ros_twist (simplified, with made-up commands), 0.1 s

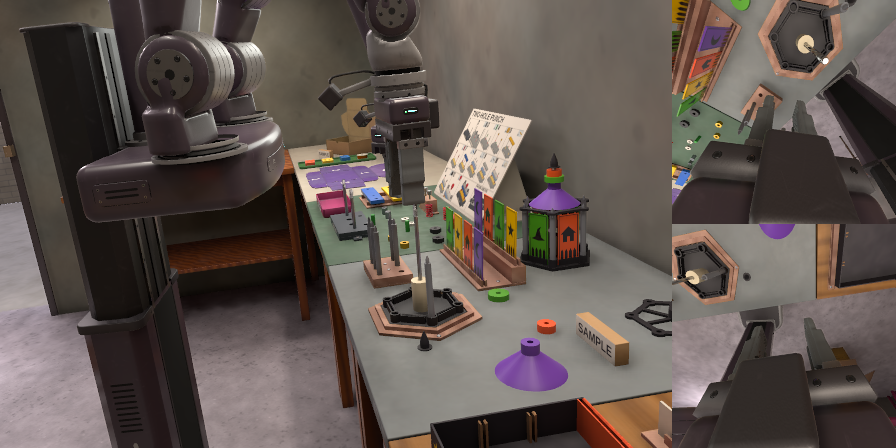R 333 -229 297, 0 0 -100, 14 -99 0, 52. L 362 82 226, 0 0 -100, -83 -56 0, 28. Base. Camera 250 -988 475, -2 96 -27, 99 -1 -11

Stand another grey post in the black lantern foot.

right_twist: {linear: {x: 0.000, y: 0.000, z: 0.000}, angular: {x: 0.00, y: 0.00, z: 0.00}}
right_gripper: {position: 0.052}
left_twist: {linear: {x: -0.092, y: 0.180, z: -0.126}, angular: {x: 0.00, y: 0.05, z: -0.19}}
left_gripper: {position: 0.028}
cmd_vel: {linear: {x: 0.000, y: 0.000}, angular: {z: 0.00}}
